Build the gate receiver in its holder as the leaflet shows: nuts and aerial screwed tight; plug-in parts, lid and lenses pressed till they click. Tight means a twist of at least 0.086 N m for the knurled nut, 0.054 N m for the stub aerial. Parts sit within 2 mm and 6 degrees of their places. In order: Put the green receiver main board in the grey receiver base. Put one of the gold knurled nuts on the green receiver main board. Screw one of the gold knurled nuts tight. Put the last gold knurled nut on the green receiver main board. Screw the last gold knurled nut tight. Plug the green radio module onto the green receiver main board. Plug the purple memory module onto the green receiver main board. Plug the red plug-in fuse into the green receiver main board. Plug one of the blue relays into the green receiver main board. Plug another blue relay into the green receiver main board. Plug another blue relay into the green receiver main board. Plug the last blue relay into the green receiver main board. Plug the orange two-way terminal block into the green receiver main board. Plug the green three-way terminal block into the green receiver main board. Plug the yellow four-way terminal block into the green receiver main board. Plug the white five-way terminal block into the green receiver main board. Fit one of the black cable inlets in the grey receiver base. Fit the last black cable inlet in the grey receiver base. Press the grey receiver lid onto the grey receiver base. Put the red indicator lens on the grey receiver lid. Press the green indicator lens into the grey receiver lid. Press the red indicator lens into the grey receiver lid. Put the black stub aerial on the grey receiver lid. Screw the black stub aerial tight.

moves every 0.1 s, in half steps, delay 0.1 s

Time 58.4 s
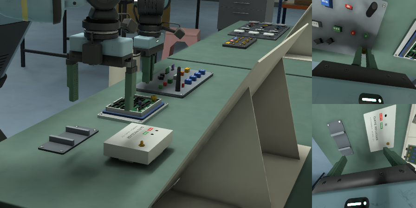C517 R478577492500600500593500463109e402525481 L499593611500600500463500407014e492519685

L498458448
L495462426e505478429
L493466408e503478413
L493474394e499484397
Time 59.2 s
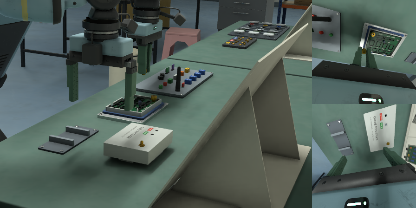C517 R478577492500600500593500463109e402525481 L497580573499600501463501407014e491515645

L494506400
L494512416
L496520432
L499528456
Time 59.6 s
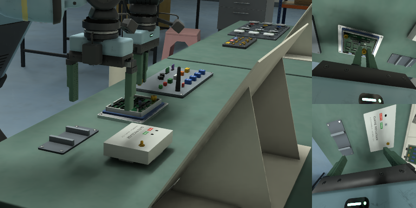C517 R478577492500600500593500463109e402525481 L496582553499600501463501407014e484520626

L501532476
L501530492
L500524498
L500516500
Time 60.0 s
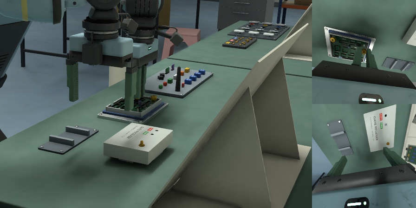C517 R478577492500600500593500463109e402525481 L495588548500600501463500407014e483524622

L500510500
L500506500
L500504500
hold
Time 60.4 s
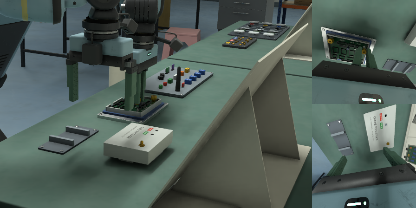C517 R478577492500600500593500463109e402525481 L496590548500600500463500407014e483525622

hold
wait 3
L502502500
L502506502498500500500
L502508502
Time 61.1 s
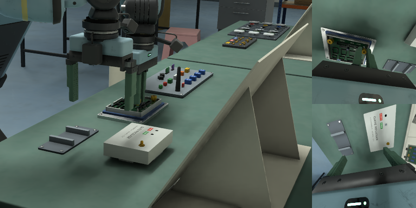C517 R478577492500600500593500463109e402525481 L496591548500600500463500407014e483526622

L502506500
L500506500
L498506500
L500506500
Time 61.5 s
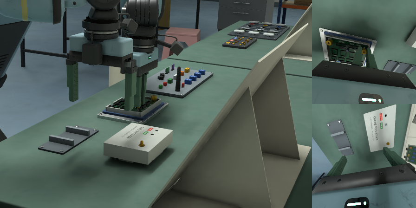C517 R478577492500600500593500463109e402525481 L496592548500600500463499407014e483526623

L500506500
L500506500
L500506500
L500506500
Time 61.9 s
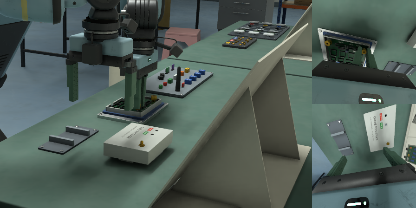C517 R478577492500600500593500463109e402525481 L496594548500600500463500407014e483527623

L500506500
L500504500
hold
hold
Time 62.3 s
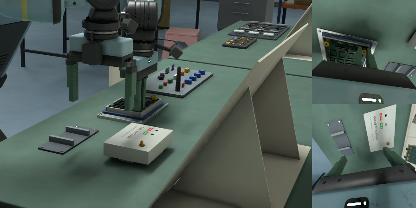C517 R478577492500600500593500463109e402525481 L496594548500600500463500407014e483528622

L500502500500544500500
L500502500500590500500
L500502500500606498500
L500502502500606498500
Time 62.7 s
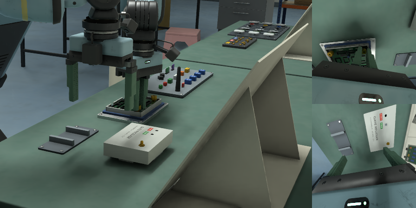C517 R478577492500600500593500463109e402525481 L496594548500600500421500439014e483529622

L500502502500608500500e500500502
L500502502500608500500
L500502502500608498500
L500502502500606498500
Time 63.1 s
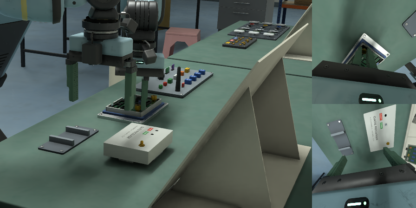C517 R478577492500600500593500463109e402525481 L496594548500600500401500515014e484530623

L500502502500606500500
L500502502500608500500
L500502502500608498500
L500502502500606498500
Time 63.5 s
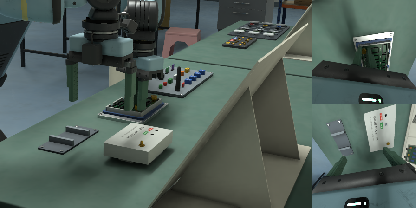C517 R478577492500600500593500463109e402525481 L496594548500600500443500582014e484532623

L500502502500606498500
L500502502500608498500
L502502502500608498500
L502502502500606500500
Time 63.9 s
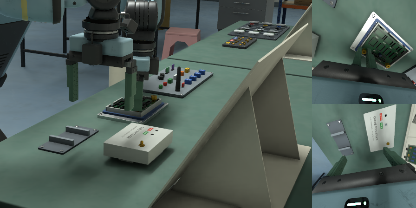C517 R478577492500600500593500463109e402525481 L496594548500600500520500598014e484533623

L502502502500606498500
L500502502500608498500
L500502502500606498500
L500502500502598498500
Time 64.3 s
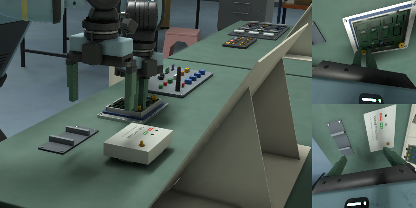C517 R478577492500600500593500463109e402525481 L496594548500600500585500553014e484534623

L500502500502562500500
L500502500500522500500
hold
hold
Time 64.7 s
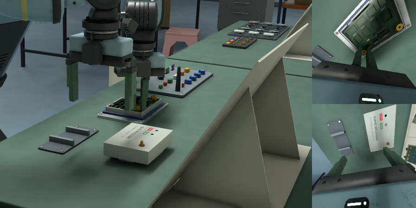C517 R478577492500600500593500463109e402525481 L496594548500600500596500527014e484535623

L500502500500500500510
L500502500500500500507
hold
hold
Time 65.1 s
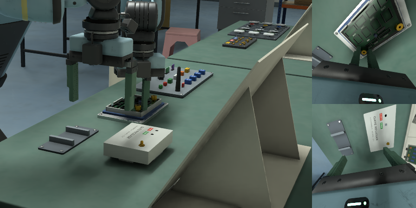C517 R478577492500600500593500463109e402525481 L496595548500600500596500527021e484535623

L500498500500492500500
L500498500500452500500
L500500500500412500500e500490498
L500500500500394502500
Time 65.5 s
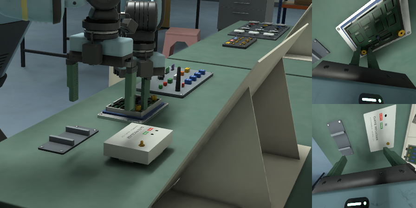C517 R478577492500600500593500463109e402525481 L496595548501600500581500558021e484534623

L500500500500390502500
L502498500500390500500
L500500500500390502500
L498500500500390502500
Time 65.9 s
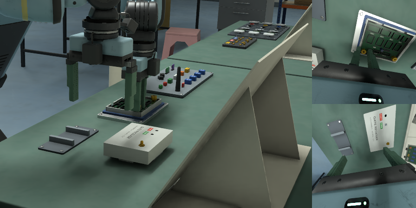C517 R478577492500600500593500463109e402525481 L496594548500600500511500599021e484533623

L500500500500390500500
L500500500500390500500e498486502
L500500500500390502500
L500500500500392502500
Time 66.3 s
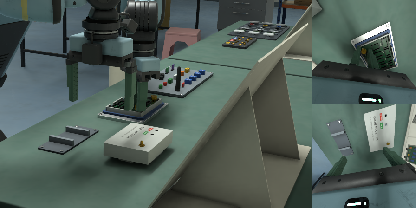C517 R478577492500600500593500463109e402525481 L496594548500600500434500575021e484531623

L500502500500392500500
L500498500500390500500
L500498500500390500500
L500500500500390500500
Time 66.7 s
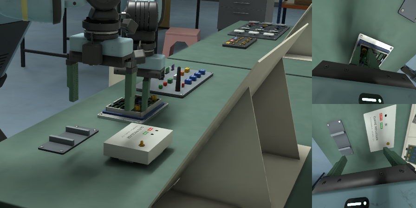C517 R478577492500600500593500463109e402525481 L496594548500600500400500501021e484530623

L500500500500390502500
L500500500500390502500
L500500500500390500500e498486498
L498500498500390500500
